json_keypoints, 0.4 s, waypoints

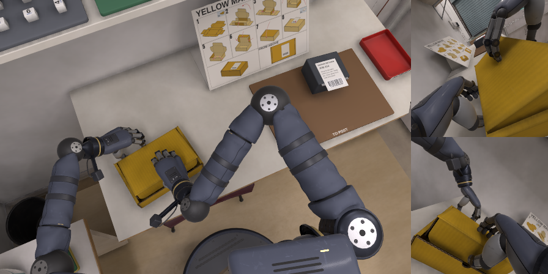R 459 63 968, 35 2 -94, 94 5 35, 57, tips 15 9 125, 21 80 125, 4 82 126, -12 78 121, -27 79 109. L 583 115 909, -12 -23 -97, -13 97 -21, 45, tips 14 -17 125, 21 -77 126, 4 -77 125, -12 -78 121, -28 -79 109. Base. Camera 173 81 1945, 31 -18 -94, -49 -87 0
{"right": {"points": [417.4, 61.3, 1080.3, 423.0, 61.7, 954.4, 495.0, 65.2, 981.1], "thumb": [15.0, 9.0, 124.8], "index": [20.6, 80.2, 125.4], "middle": [4.0, 81.5, 125.7], "ring": [-12.4, 77.6, 121.3], "little": [-27.2, 79.1, 109.0]}, "left": {"points": [596.7, 142.1, 1024.8, 578.5, 146.6, 901.8, 587.0, 83.2, 915.7], "thumb": [14.5, -16.9, 124.8], "index": [20.8, -77.3, 125.9], "middle": [4.3, -77.4, 125.5], "ring": [-12.1, -77.6, 121.2], "little": [-27.5, -79.3, 109.4]}, "base": [0.0, 0.0, 0.000]}

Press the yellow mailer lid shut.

{"right": {"points": [418.4, 63.5, 1074.1, 424.8, 64.3, 950.3, 484.2, 67.1, 969.1], "thumb": [15.5, 15.4, 124.8], "index": [20.6, 78.5, 125.4], "middle": [4.0, 80.5, 125.7], "ring": [-12.5, 77.1, 121.3], "little": [-27.2, 78.7, 109.0]}, "left": {"points": [596.0, 141.3, 1024.4, 578.3, 146.5, 901.4, 587.2, 83.2, 914.8], "thumb": [14.6, -16.9, 124.8], "index": [20.9, -77.4, 125.2], "middle": [4.3, -77.5, 125.5], "little": [-27.6, -79.4, 109.4]}}
